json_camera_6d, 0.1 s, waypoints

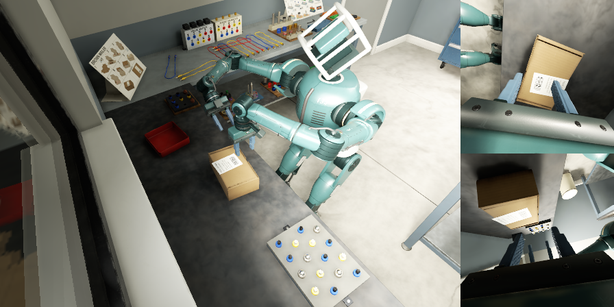R -15 -126 1168, 47 88 -5, 85 -44 28, 53. L 57 -17 1043, 7 70 71, -86 40 -31, 56. Base. Camera 1831, -6 -69 -72
{"right": {"position": [-0.015, -0.126, 1.168], "rotation": [-0.225, 0.177, 0.958, 0.852, -0.442, 0.282], "gripper": 0.053}, "left": {"position": [0.057, -0.017, 1.043], "rotation": [0.501, 0.594, -0.630, -0.863, 0.401, -0.308], "gripper": 0.056}, "base": [0.000, 0.000, 0.000]}

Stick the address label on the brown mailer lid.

{"right": {"position": [-0.002, -0.121, 1.168], "rotation": [-0.397, 0.137, 0.908, 0.816, -0.401, 0.417], "gripper": 0.042}, "left": {"position": [0.039, -0.014, 1.055], "rotation": [0.491, 0.600, -0.631, -0.869, 0.390, -0.305], "gripper": 0.056}, "base": [0.000, 0.000, 0.000]}
